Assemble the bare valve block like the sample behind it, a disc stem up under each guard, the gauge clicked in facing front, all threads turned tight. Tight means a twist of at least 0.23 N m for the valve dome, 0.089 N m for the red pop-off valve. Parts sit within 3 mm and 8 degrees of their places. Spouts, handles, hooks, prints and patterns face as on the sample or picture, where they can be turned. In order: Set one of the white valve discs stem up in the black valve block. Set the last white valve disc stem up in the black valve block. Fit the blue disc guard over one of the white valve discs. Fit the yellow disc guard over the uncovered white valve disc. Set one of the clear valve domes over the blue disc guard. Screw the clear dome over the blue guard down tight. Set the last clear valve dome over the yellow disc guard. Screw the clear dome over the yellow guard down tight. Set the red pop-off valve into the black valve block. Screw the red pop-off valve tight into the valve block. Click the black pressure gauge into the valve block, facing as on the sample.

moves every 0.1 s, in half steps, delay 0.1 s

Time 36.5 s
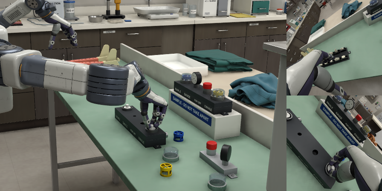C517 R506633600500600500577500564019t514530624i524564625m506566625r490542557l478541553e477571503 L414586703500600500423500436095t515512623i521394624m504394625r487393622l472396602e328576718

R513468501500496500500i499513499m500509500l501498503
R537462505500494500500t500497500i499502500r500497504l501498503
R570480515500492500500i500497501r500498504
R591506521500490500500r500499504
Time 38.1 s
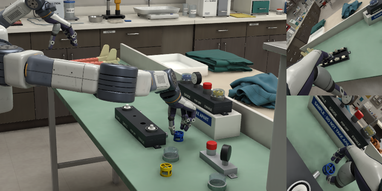C517 R530641605500600500570500571041t515518624i524574625m506574625r490540566l478539559e482572513 L414586703500600500423500436095t515512623i521394624m504394625r487393622l472396602e328576718

R499514502t500504500i500495500m500495500e501500503
Rt500504500i500495500m500495500
Rt500504500i500495500m500495500
Rt500504500i500495500m500495500
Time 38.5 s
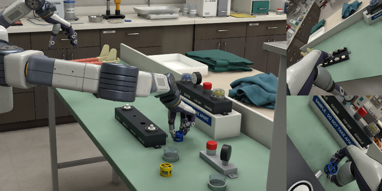C517 R530643605500600500570500571031t515522625i524568626m506569625r490540566l478539559e482572514 L414586703500600500423500436095t515512623i521394624m504394625r487393622l472396602e328576718

Rt500499500i500497500m500501500
R500498500t500509498i499496499m500497498r500500499
R499482502500504500500t501519496i499493498m500493497r500500497l501500497
R496464505500510500500t502521494i498491497m500491497
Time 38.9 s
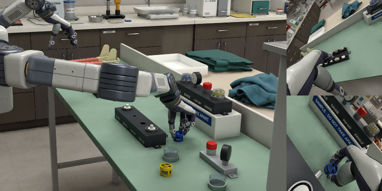C517 R530642605500600500571500571029t515523624i524567626m506568625r490540565l479539558e482572513 L414586703500600500423500436095t515512623i521394624m504394625r487393622l472396602e328576718

R481448518500520500500t502516496i499493498m500493498r500500497
R466442533500528500500m500492497r500500497l501500498
R449446554500532500500t502516496i499491497m499491497r500500497l501500498
R439456567498534499500t502519495i498490497m499490497r500500497l500500498
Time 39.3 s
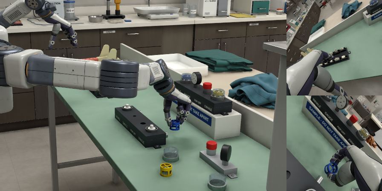C517 R524631611500600500582500557028t515524624i524567625m506568625r491540561l479539555e484569517 L414586703500600500423500436095t515512623i521394624m504394625r487393622l472396602e328576718

R431470575498532499500t502521494i498489497m500489496r500500497l500500498
R428476576500532500500l500500498
R427482575500532500500r500501498l500501498
R426486577500530500500e514486606
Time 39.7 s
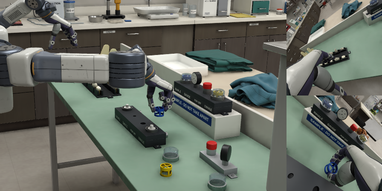C517 R509625627500600500593500537028t515524624i524567625m507567625r491540558l479540552e488567534 L414586703500600500423500436095t515512623i521394624m504394625r487393622l472396602e328576718

R428488578500530500500e507482612
R428488578499530502500t503522494r499501499l500501499
R426490577499530502500
R427494575500530500500
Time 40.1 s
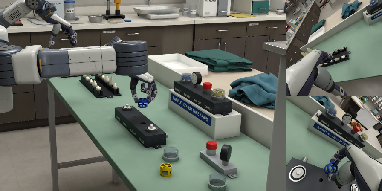C517 R495623642500600500599500517028t515524624i524567625m507567625r490541557l478541551e488565557 L414586703500600500423500436095t515512623i521394624m504394625r487393622l472396602e328576718

R434506568500528500500r500502499l500501499
R447516553500524500500
R468526534500516500500
R487528516500510500500
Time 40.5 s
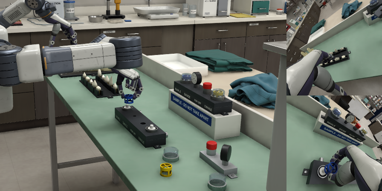C517 R484625654500600500600500500028t515524624i524567625m507567625r490543556l478542550e484567575 L414586703500600500423500436095t515512623i521394624m504394625r487393622l472396602e328576718

R497520503
hold
hold
hold
hold
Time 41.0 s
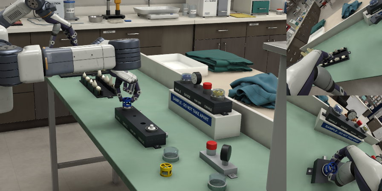C517 R483628654500600500600500498028t515524624i524567625m507567625r490543556l478542550e484568577 L414586703500600500423500436095t515512623i521394624m504394625r487393622l472396602e328576718

R502502501
R502504501500502500500
R500506500500504500500
R500506500500504500500
R500508500
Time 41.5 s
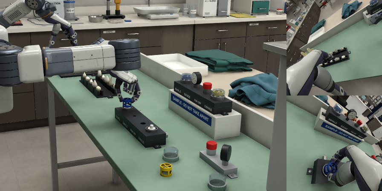C517 R483629654500600500600500496028t515524624i524567625m507567625r490543556l478542550e484568577 L414586703500600500423500436095t515512623i521394624m504394625r487393622l472396602e328576718

R500510500500502500500
R500510500
R500508500
R500508500
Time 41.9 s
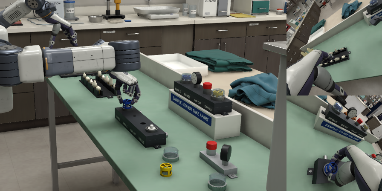C517 R483631654500600500600500495028t515524624i524567625m507567625r490543556l478542550e484569577 L414586703500600500423500436095t515512623i521394624m504394625r487393622l472396602e328576718

R500510500
hold
hold
R500500500
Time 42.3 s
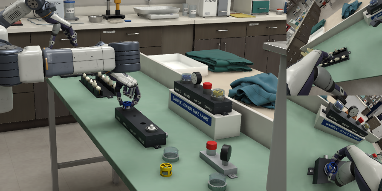C517 R483632654500600500600500495028t515524624i524567625m507567625r490543556l478542550e484570577 L414586703500600500423500436095t515512623i521394624m504394625r487393622l472396602e328576718

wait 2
R500502500t501511498i499494499m499495499
Rt500501500i500499500m500499500
Rt500498500i500502500m500502500
Rt500496500i500504500m501504500
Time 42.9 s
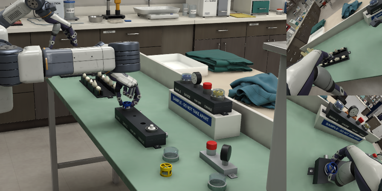C517 R483632654500600500600500495031t515522624i524568626m506568625r490543556l478542550e484570577 L414586703500600500423500436095t515512623i521394624m504394625r487393622l472396602e328576718

Rt500491500i500512500m500511500r500499502l500499501
R501496498t500491500m500511500r500497503l501498505
R503478488t500495500m500507500r500498506l500499504
R507460473m500502500r500499504l500500504
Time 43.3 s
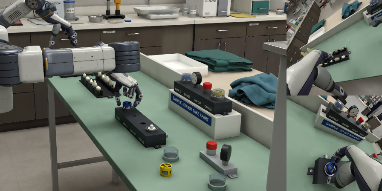C517 R483631653500600500600500495051t515514624i524579626m507580625r490540560l478540554e484569577 L414586703500600500423500436095t515512623i521394624m504394625r487393622l472396602e328576718

R516460442l500499504
R525472415500498500500r500500502
R531488398r500500502l501499503
R534498390r500500502
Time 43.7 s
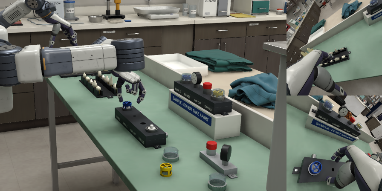C517 R488625638500600500600500496051t515514624i524580626m507580625r490540563l478539558e488566561 L414586703500600500423500436095t515512623i521394624m504394625r487393622l472396602e328576718

R532504390r500500502
R531504391r500500502
R531506391500498500500r500500502
R532506390
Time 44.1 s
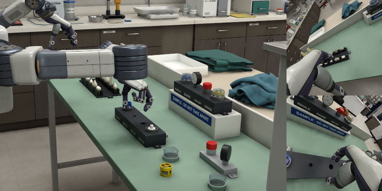C517 R494626616500600500600500497051t515514624i524580626m507580625r490540566l479539559e488566536 L414586703500600500423500436095t515512623i521394624m504394625r487393622l472396602e328576718

R531506391
R531506391
R533504392497498501500
R531504391
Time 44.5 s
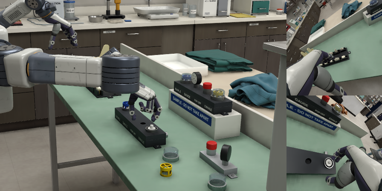C517 R501627593500600500600500498051t515514624i524580626m507580625r490540566l479539559e481568511 L414586703500600500423500436095t515512623i521394624m504394625r487393622l472396602e328576718

R531504391500498500500
R531506391
R531506391
R533506392
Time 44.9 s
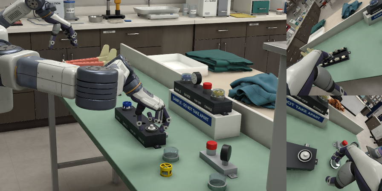C517 R507628571500600500600500499051t515514624i524580626m507580625r490540566l479539559e467571489 L414586703500600500423500436095t515512623i521394624m504394625r487393622l472396602e328576718

R534506390
R533508392500498500500
R528518399e421512445
R525528411e438514463
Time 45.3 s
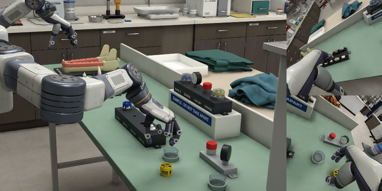C517 R513630550500600500600500500051t515514624i524580626m507580625r490540566l479539559e450573475 L414586703500600500423500436095t515512623i521394624m504394625r487393622l472396602e328576718

R518538438
R510538465
R504526486
R501510498
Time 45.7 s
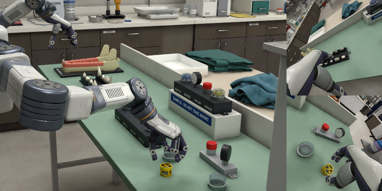C517 R516637540500600500600500500051t515514624i524580626m507580625r490540566l479539559e445574472 L414586703500600500423500436095t515512623i521394624m504394625r487393622l472396602e328576718

hold
hold
R500500500
R500506500t500505500i500495500m500495500
R500520500
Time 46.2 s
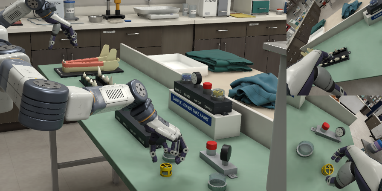C517 R516637540500600500600500499049t515515624i524579626m507578625r490540566l479539559e445574472 L414586703500600500423500436095t515512623i521394624m504394625r487393622l472396602e328576718

R500528500t500505500i500494500m500495500
R500528500t500504500i500494500m500495500
R500520500t500504500i500494500m500495500
Rt500504500i500494500m500495500
